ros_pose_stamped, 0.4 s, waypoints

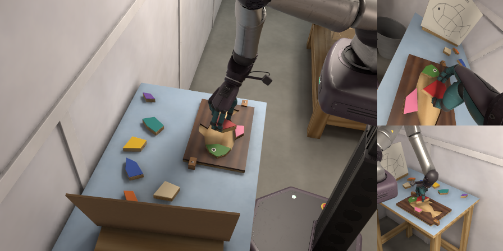R 407 93 79, 1 0 -100, 25 97 0, 47, tips 15 17 124, 23 78 125, 6 79 125, -10 42 56, -22 41 51. Base. Camera 204 923 909, 26 -66 -71, -92 -38 1
pose: {position: {x: 0.4075, y: 0.0929, z: 0.0789}, orientation: {x: 0.126, y: 0.992, z: 0.002, w: 0.003}}
gripper: {position: 0.0469}
thumb: {thumb_x: 0.0146, thumb_y: 0.0167, thumb_z: 0.1241}
index: {index_x: 0.0233, index_y: 0.0777, index_z: 0.1253}
middle: {middle_x: 0.0065, middle_y: 0.0794, middle_z: 0.1247}
ring: {ring_x: -0.0099, ring_y: 0.0420, ring_z: 0.0561}
little: {little_x: -0.0216, little_y: 0.0414, little_z: 0.0507}
base: {forward: 0.0000, left: 0.0000, turn_left: 0.000}

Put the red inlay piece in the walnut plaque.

pose: {position: {x: 0.4278, y: -0.0212, z: 0.0639}, orientation: {x: -0.021, y: 1.000, z: 0.000, w: 0.001}}
gripper: {position: 0.0324}
thumb: {thumb_x: 0.0161, thumb_y: 0.0333, thumb_z: 0.1212}
index: {index_x: 0.0226, index_y: 0.0693, index_z: 0.1243}
middle: {middle_x: 0.0063, middle_y: 0.0704, middle_z: 0.1228}
ring: {ring_x: -0.0100, ring_y: 0.0422, ring_z: 0.0558}
little: {little_x: -0.0211, little_y: 0.0410, little_z: 0.0516}
base: {forward: 0.0000, left: -0.0002, turn_left: 0.000}
